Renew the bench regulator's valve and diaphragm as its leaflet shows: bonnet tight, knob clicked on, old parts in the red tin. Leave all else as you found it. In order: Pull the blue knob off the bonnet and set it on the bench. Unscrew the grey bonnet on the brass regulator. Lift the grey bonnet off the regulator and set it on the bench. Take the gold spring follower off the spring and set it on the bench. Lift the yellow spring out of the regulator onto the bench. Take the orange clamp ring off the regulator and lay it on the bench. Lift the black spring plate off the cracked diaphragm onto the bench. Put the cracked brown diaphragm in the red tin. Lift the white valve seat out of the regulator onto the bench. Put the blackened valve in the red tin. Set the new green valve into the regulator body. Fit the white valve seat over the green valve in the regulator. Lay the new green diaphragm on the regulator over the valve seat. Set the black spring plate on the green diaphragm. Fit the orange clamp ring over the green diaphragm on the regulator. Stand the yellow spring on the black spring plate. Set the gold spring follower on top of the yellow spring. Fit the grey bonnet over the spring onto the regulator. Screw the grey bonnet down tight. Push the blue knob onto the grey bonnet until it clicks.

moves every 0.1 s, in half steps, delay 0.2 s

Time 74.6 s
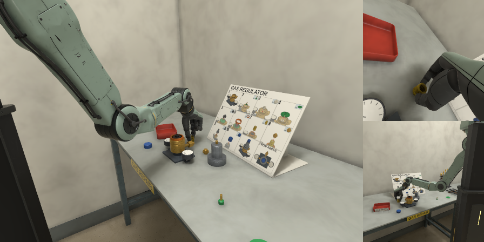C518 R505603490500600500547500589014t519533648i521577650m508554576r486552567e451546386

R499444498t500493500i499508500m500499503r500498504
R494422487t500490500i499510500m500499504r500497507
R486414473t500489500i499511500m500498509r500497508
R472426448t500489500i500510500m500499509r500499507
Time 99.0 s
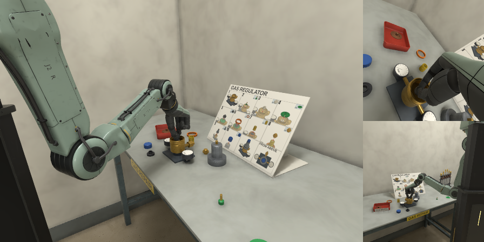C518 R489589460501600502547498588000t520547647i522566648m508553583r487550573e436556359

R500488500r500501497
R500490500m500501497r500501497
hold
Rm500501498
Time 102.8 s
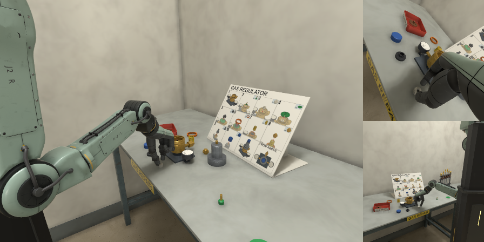C518 R471601436500600500546500589009t519537649i521576650m508553587r487548580e420557332

R525422534
R538432551
R545448562
R549468569
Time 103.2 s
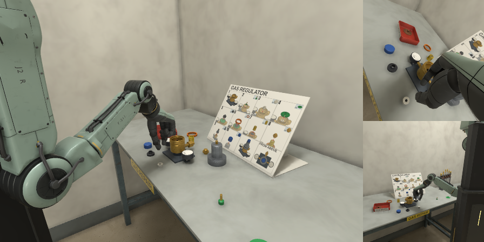C518 R474585440500600500546500589009t519536649i521576650m508553590r487548580e425558341

R552484570
R542502557
R528516538
R513520517
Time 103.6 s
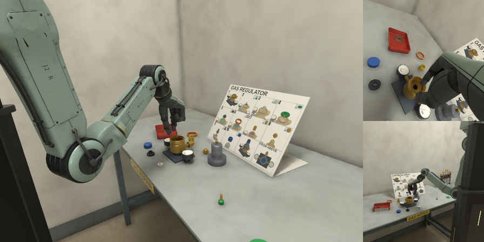C518 R483577453500600500546500589009t519536649i521576650m508553590r487548580e436556359

R503516503
hold
hold
hold
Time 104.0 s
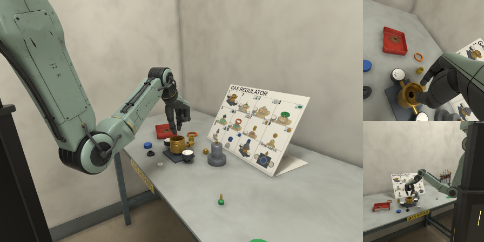C518 R489580460500600499546501589009t519536649i521576650m508553590r487548580e438556363

R500510500502502499500t500504500i500496500
R500520500503502497500t500503499i500496499
R499524498505500496500t501511497i502489497m500500497r500500498
R499524498508500498500t500502500i500498500m499500500r500500499
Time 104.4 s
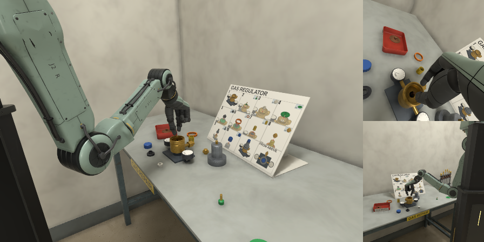C518 R489582460500600500547500588008t519537649i521576650m508553590r487548580e437556362

R499522498506500498500t500503499i500497499m500499500
R499520498503500497500t501510497i502489496m500500498r500500497
R500520500t500498501i500502501m500500501r500500501
R500518500t500503500i500498500m500500499r499500500
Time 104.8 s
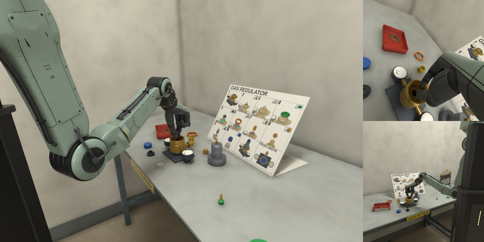C518 R489587460502600504547495588000t520543648i522569649m508553589r487548579e435557358

R500514500t499494502i498507502m500500502r500500502
R500512500i499504501r500500501
Rt500496501
hold
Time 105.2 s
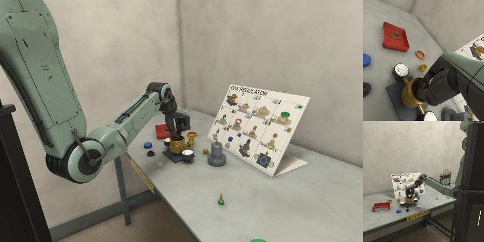C518 R489590460503600505547494588000t520545648i522567649m508552588r486548579e434557357

hold
Rt500502501i500499501
Rt500504501i500498501
Ri500496500
Rt500506500i501494500
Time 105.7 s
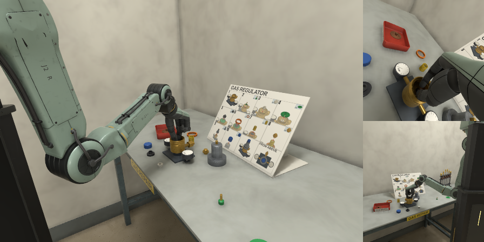C518 R489591460503600505547494588000t519543648i522569650m508553590r486548580e434557357

R500496500t500504499i500497499
R500484500t501508497i501493497m500500498r500500498
R500474500t502512495i502489495m500499496r500500496
R500468500t502513495i502488495
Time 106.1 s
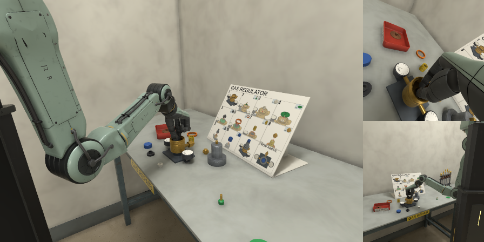C518 R489591460503600505547494588000t519545650i522567651m508553590r486548580e434557357

R500464500m500500496r500500496
R500464500i502489496m500500496r500500497
R500464500m500500496r500500497
R500466500m500500496r500501497
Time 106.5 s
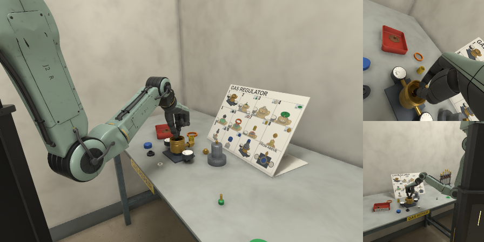C518 R489584460503600505547494588000t519546648i522567650m508552585r487549575e435557358

R496466516500498500500
R491468540500496500500m500500496r500501497
R485476569500496500500
R478490590500494500500m500501497r500501497
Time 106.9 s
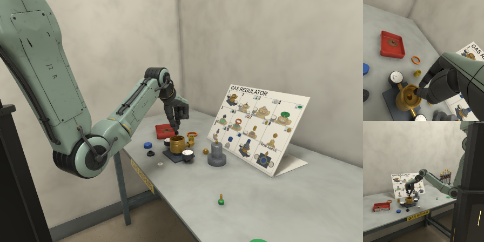C518 R488577461503600505546494588000t519546648i522567650m508552580r486549571e437556361

R475496601500492500500
R474498603501492502500
R476500603502492499500
R476504603502492499500
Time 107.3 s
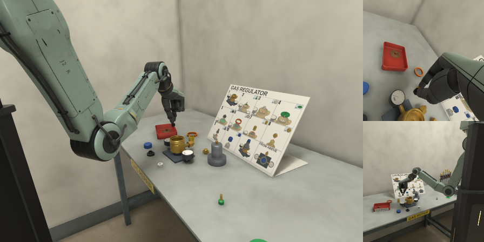C518 R484574479503600505542494590000t519546648i522567650m508553577r486550568e441552375

R475510601502492499500
R475520599502494499500
R476534590502494499500
R482550574502494501500
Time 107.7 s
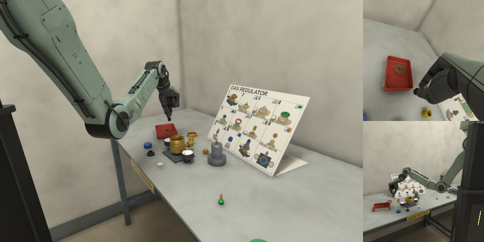C518 R479574499502600505537495593000t519546648i522567650m508553577r486551568e443545392

R489552549
R496542522504498499500
R499528504
hold
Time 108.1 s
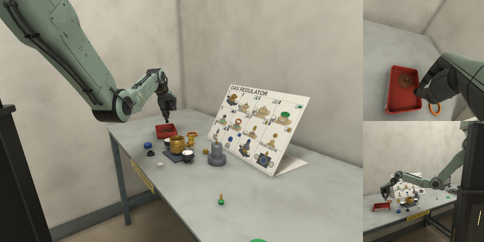C518 R474584518501600504533496594000t519546648i522567650m508553577r486551568e444538403

hold
hold
hold
R498512499
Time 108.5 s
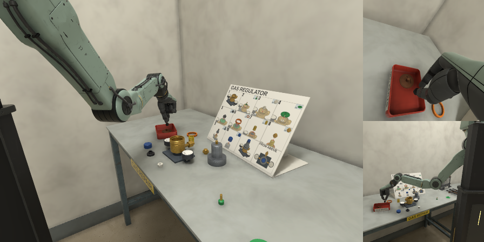C518 R474587519502600506533494594000t519546648i522567650m508553577r486551568e444538403

R497528497
R498552499
R500566500
R500552500
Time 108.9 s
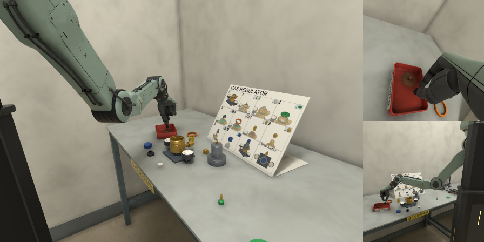C518 R474592519502600506533494594000t519546648i522567650m508553577r486551568e444538403

R500524500
R499506498
hold
hold
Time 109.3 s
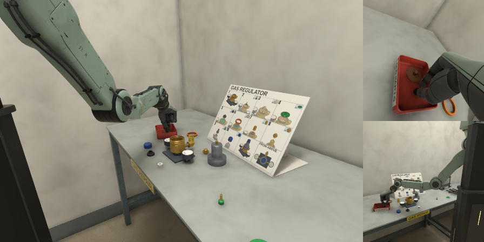C518 R474601519502600506533494594000t519546648i522567650m508553577r486551568e444538403

Rt503511497m500501499r500501500
Rt502509498i501492498
Rt500503499i500497499m500499500
Rt499500500i500500499m500499501r500499500
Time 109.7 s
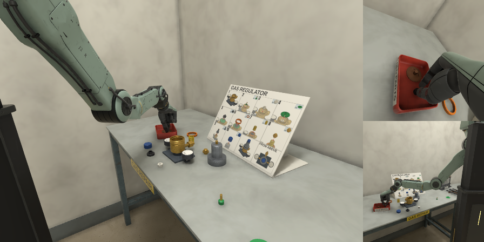C518 R474601519502600506533494594000t520546649i522567650m508554576r486551568e444538403

R500500500t500499500i500500499
Ri500501500
Rt500499499i500501500
R500496500t500497499i500503500
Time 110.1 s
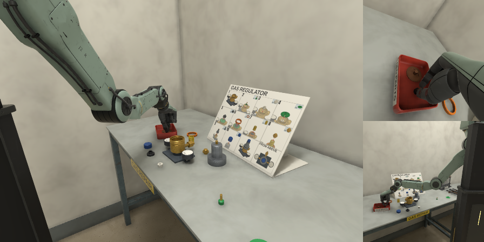C518 R474601519502600506533494594000t519545649i522568650m508553577r486551568e444538403

R500476500t500493499i499506500m500500502r500499503
R501452496t500494500i499505500m500497505r500499506
R507430481500504500500m500499508r500498509
R513422461498506501500m500501506r500499507
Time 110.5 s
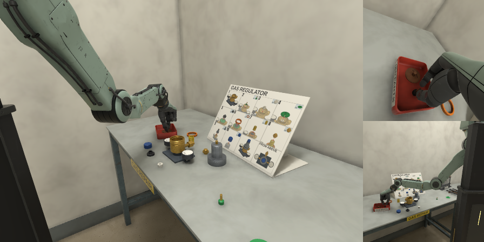C518 R474597519502600506533494594004t519540648i521573650m508553578r486550569e444538403

R523434435498508501500m500500504r500500505
R530456412498510501500m500500503r500500503
R533474401498512501500m500500503
R536486396496514501500m500500503
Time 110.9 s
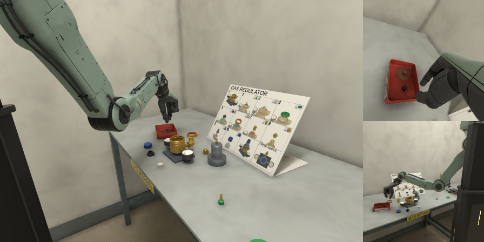C518 R477583508503600506537494593006t519538648i521575650m508552586r487549578e443542396

R536496396496514501500m500501502
R536500396496514501500m500501502
R536500396496512501500
R536500396498512501500
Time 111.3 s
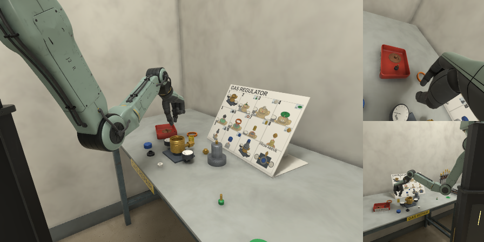C518 R485580485503600505547495588007t519538648i521575650m508552589r487548579e442550381

R537502393498514501500
R537502393496514501500
R536502396496514501500
R536502396496514501500
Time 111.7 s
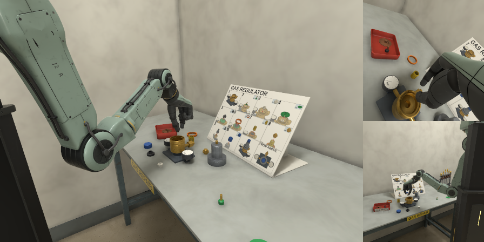C518 R493580462502600504555495583007t519538648i521575650m508553590r487548579e439555365

R536502396498514501500
R536502394498514501500
R536502394496514501500
R536502396496512501500
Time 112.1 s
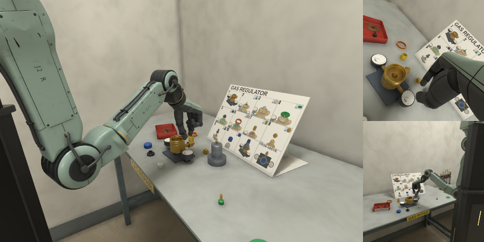C518 R501580440502600503563496577007t519538648i521575650m508553590r487548579e433557353

R538502395498512501500
R536502396498514501500
R536500396496514501500
R536500396496514501500
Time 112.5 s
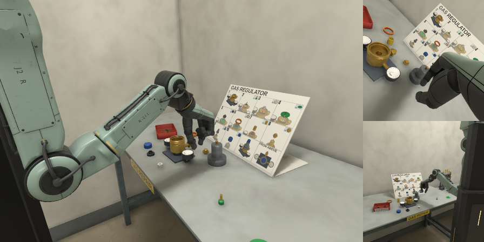C518 R509580417501600502570497571007t519538648i521575650m508553590r487548579e427558345

R538502395496514501500
R536504396498514501500
R534512403498512501500
R530522416496512501500
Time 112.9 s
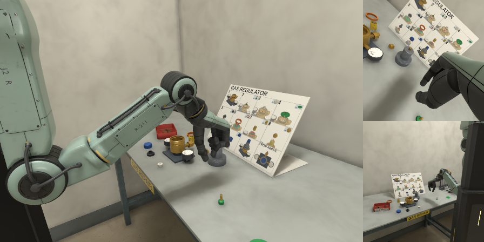C518 R517580394500600501577499563007t519538648i521575650m508553590r487548579e422558343

R519530444
R509530474498504499500
R504520493
R501506498
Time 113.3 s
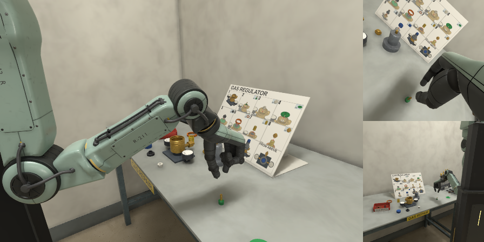C518 R522585378500600501581500558007t519538648i521575650m508553590r487548579e421557344

hold
hold
R499510498503488497500t501500500
R496524495506478492500t501504499i501496499m500500498r500500499
R496544495506480492500t500501500i500499500m499500500r500500501
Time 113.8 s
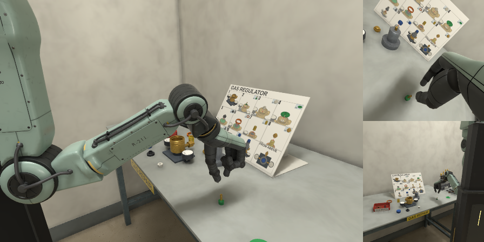C518 R522586378500600500582500558007t519538648i521575650m508553590r487548579e420557344

R497560497503488497500t500505499i500496499m500500498r500500499
R498560499t500498501i500502501m500500501r500500501
R500546500i500502501
R500524500
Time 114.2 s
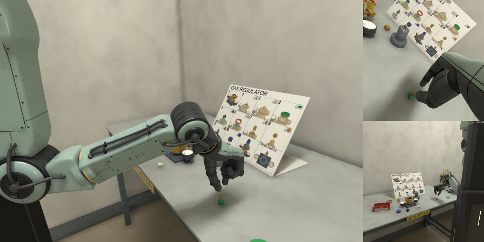C518 R521595377504600504573494568004t519540648i521572649m508553589r487548579e416557344

hold
hold
hold
Rt500502500i500498500
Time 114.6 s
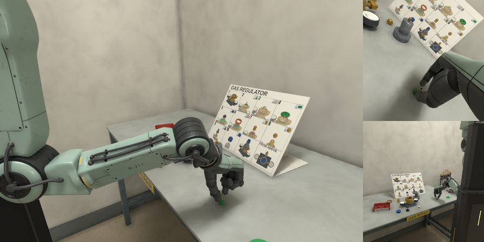C518 R521602377504600504573494568006t520538649i521574650m508553590r487548580e415557344

Rt500505500i500494500
Rt500505500
Rt500505500i501494500
Rt500505500i501494500
Rt500505500i501494500
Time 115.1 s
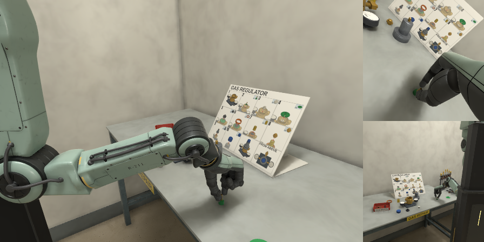C518 R521601377504600504573494568000t520542649i521570651m508553590r487548580e415557344

Rt500502499i500496499
Rt501506498i501493497m500500497r500500497
R500500500t501509497i502491496m500499496r500500496
R500490500t501512496i501495497
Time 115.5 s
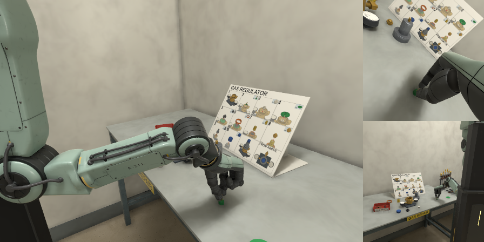C518 R521601377504600504573494568000t519544649i522566651m508553590r487548580e415557344

R499474502t501511496m500500496r500500496
R497448511500498500500t502511496m500500496
R492426523500496500500t501508498i501491497m500500496r500500497
R482422547500494500500t501507498m500500496r500501497
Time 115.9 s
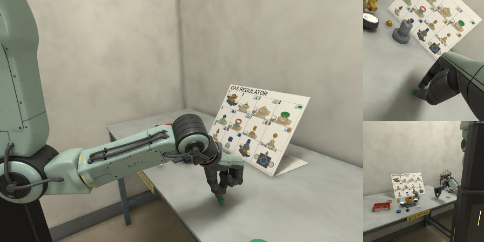C518 R521599377504600504573494568000t519545648i522566651m508552585r487548575e415557344

R472432569500492500500
R465448585500490500500m500500496r500501497
R463462594501490502500
R462474599502488501500m500501497r500501497
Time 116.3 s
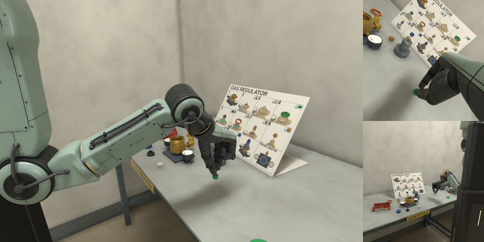C518 R518583387505600504570494571000t520545648i522566651m508552580r487549571e418557343

R462482599502488499500
R460490599502488499500
R461494601502488501500m500501499r500502499
R461498601502488501500
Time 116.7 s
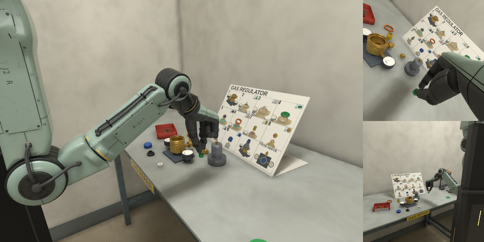C518 R509577408504600504564494577000t520545648i522566651m508553576r487550568e423558343

R461500601502488501500
R461500601502488501500
R461502601502488499500
R463502601502488499500
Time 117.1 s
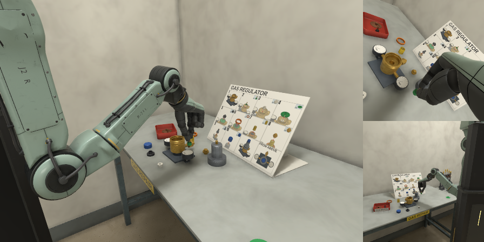C518 R500576430504600504557494582000t520545648i522566651m508554576r486552567e429558347

R464504596501488502500
R469514580501490502500
R479524556502494499500
R489522528
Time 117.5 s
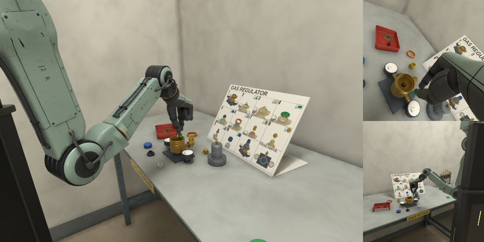C518 R491576452503600504550495587000t520545648i522566651m508554576r486552567e435557357

R498514507502498501500
hold
hold
hold
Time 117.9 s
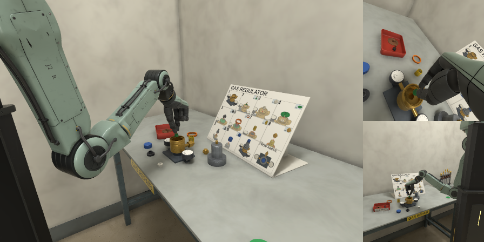C518 R488580460503600505547494588000t520545648i522566651m508554576r486552567e436556360

hold
R500502500
R501508498
R501524498
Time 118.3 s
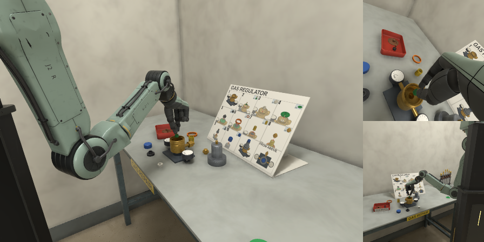C518 R489580460503600505547494588000t520545648i522566651m508554576r486552567e436556359

R500538500
R500538500
R500528500
R500522500
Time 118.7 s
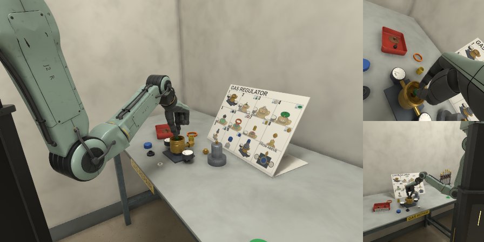C518 R489585460503600505547494588000t520545648i522566651m508554576r486552567e435557358

R500518500
R499512498
hold
hold
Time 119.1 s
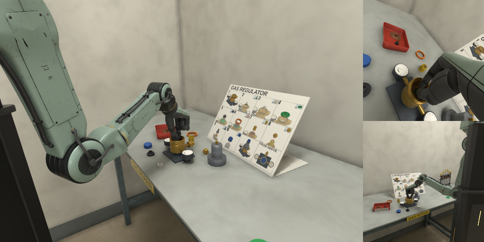C518 R489591460503600505547494588000t519545648i522566651m508554576r486552567e434557357

Rt501505498i501493497
Rt500502499i500498499
Rt500500501i500501500
Rt500499500
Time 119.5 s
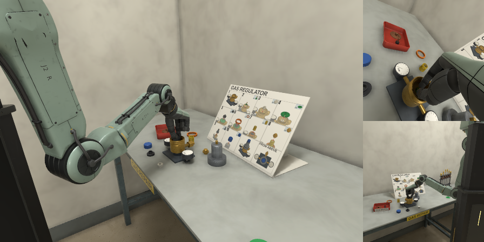C518 R489591460503600505547494588000t520545648i522566650m508554576r486552567e434557356

Ri500501500
R501498502t500499499i500501500
R501486502t500497500i499503500
R500474500t500493500i499508500m500498503r500498503
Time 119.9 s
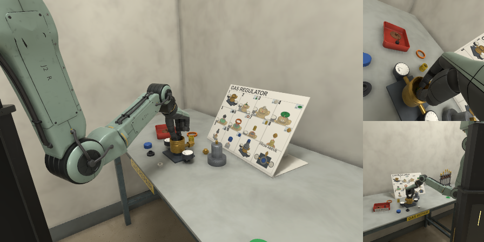C518 R489591460503600505547494588000t519543648i522568651m508554576r486552567e434557356

R499462498t500492501i499509500m500499504r500497507
R500458500t500495500m500499509r500497508
R501466502494500502500m500501506r500498507
R501480504489500505500m500500503r500499505
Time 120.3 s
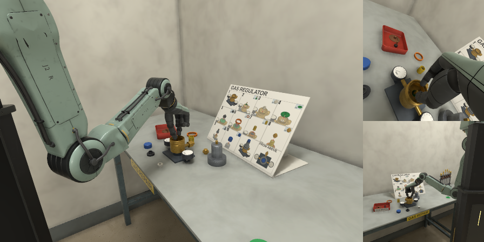C518 R489585460503600506547494588009t519536649i521576650m508553579r487549572e435557357

R501492502491500505500m500500503r500500504
Rm500500503
hold
Rm500500503
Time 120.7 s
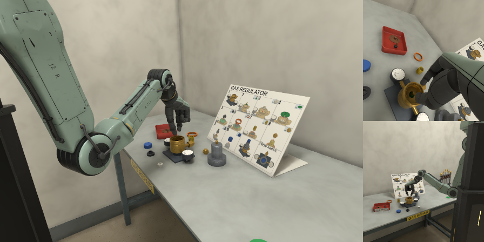C518 R489581460500600500547500588011t519535648i521578651m508553585r487548579e437556362

R498500499t500501500i500497499m500499503
R491500490t500504501i500495500
R483500476t500504500
R468500455t501500500i500499500
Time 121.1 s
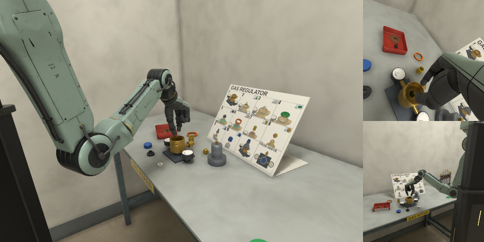C518 R488581460500600500547500588009t519536648i521576650m508552589r487548580e437556362

R454500436t501505499i501494499m500500499r500500499
R448502428t500501500i500499500m499500500r500500501
R448508430
R455520440r500500501
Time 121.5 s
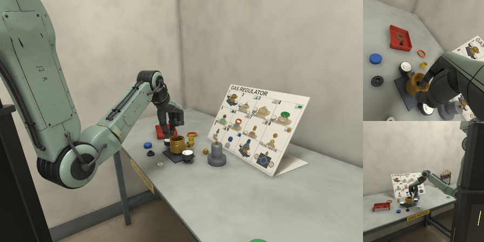C518 R480581449501600501547499588002t520540648i521571650m508552589r487548579e432557353

R465528452
R479528473
R491524490
R498514499
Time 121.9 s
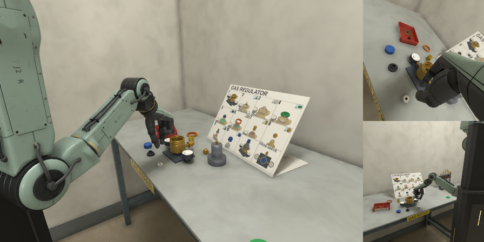C518 R471585436501600500547499588003t520540649i521572650m507552589r487548580e423557337

R500504500
hold
hold
R500520500
R500542500
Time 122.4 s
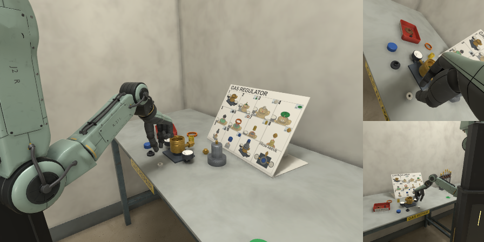C518 R471588436500600500547500588003t520540649i521572650m507552589r487548580e421557335

R499560498
R499564498
R499546498
R500522500
